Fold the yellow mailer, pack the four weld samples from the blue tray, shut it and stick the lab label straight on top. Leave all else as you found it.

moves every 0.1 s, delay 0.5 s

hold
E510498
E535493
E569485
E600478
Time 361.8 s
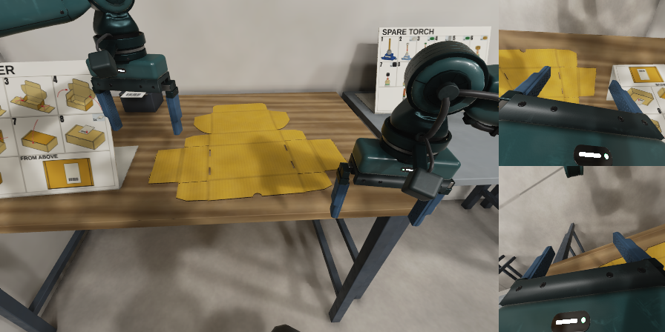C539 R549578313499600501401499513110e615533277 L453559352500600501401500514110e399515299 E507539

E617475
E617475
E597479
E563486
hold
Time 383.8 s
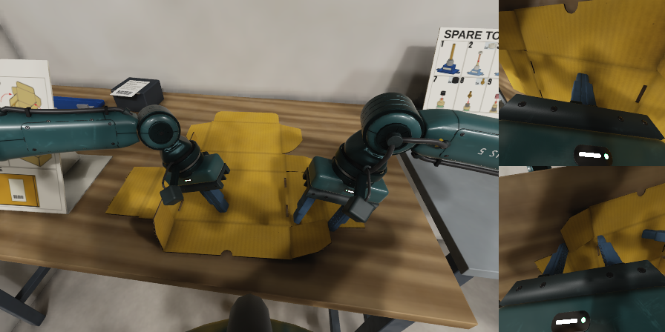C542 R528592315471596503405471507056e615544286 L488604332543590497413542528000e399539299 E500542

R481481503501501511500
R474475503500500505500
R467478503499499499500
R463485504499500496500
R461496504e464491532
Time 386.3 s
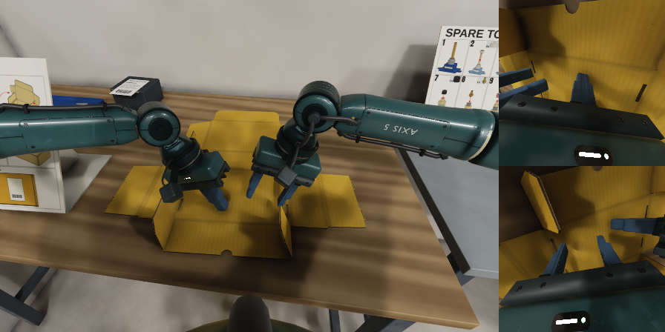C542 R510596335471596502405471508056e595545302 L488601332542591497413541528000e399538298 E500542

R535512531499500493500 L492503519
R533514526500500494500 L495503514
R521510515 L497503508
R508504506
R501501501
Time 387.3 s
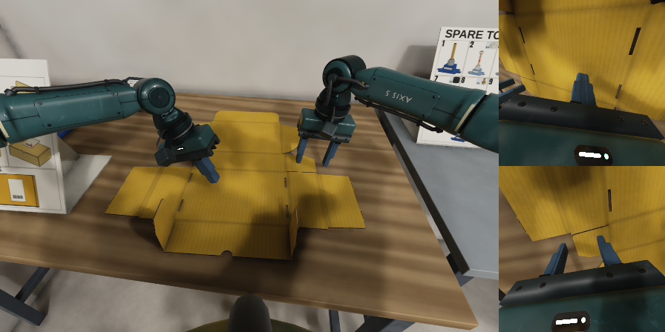C542 R538600363489599501401489508056e591544304 L482600349542591497413541528000e402539300 E500542

R498510501 L499513501
R497513501 L499517501
R498511501 L499515501
R499507501 L499511500
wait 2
R496503501 L499510500
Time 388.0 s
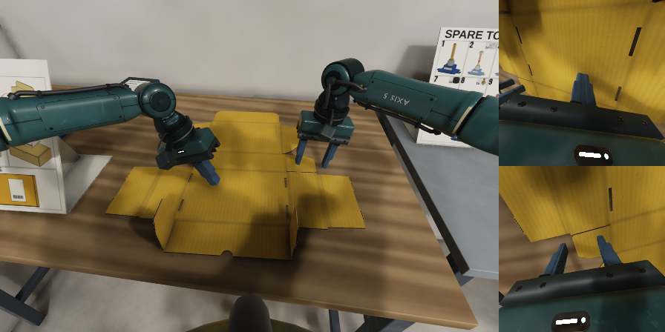C542 R538603364489599501401489508056e590545304 L482603349542591497413541528000e403541301 E500542

R492502502 L499511500
R489502502 L499512500
R490501502
R493497501
R494491501500500504500
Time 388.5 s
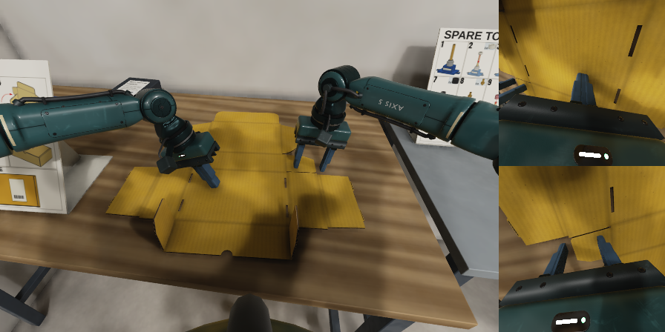C542 R537605364490599501401490508056e590546305 L481604350543590497414542528000e402542301 E500542

R493483501501499509500
R491478501501499513500
R487476501501500515500
R487479501501500515500
R499492500500499508500 L500512500
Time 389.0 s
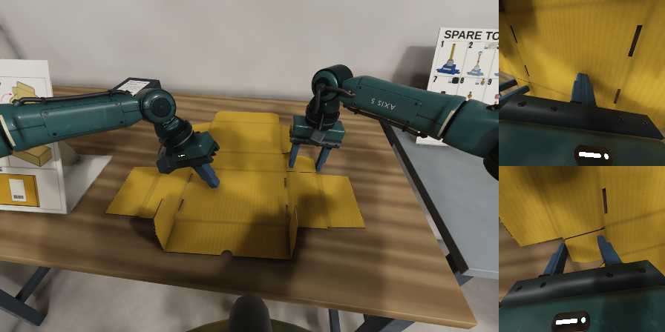C542 R535604364490600501401490508057e588545306 L481604349543590497414542528000e402542301 E500542

R513508499499499500500
R515522500499500496500
R508527501500500497500
R495515502501500506500
R486495502501500514500
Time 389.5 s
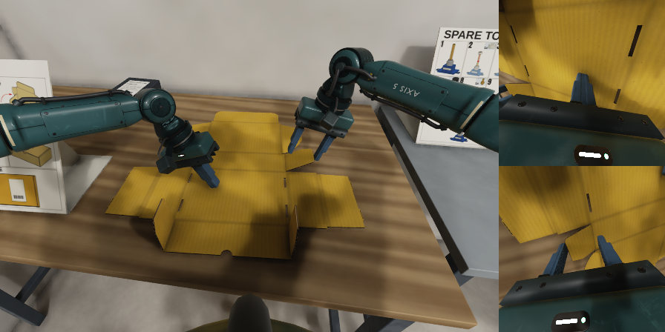C542 R532593365470595503405470507056e593545303 L481604350543590497413542528000e402542301 E500542

R481481502501500511500
R474476503500500504500
R465478503500500498500
R461485503499500496500
R460495504
